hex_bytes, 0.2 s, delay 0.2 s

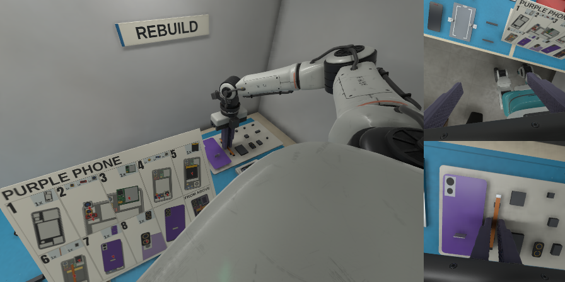R 63 539 534, 0 100 0, 88 0 47, 13. L -312 55 -57, 0 100 0, 63 0 78, 128. Base. Head -51 44. Camera 565, 0 69 72, 100 0 0

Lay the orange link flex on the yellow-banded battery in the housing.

800800800800800800EFF800800800800800800000800800800800800
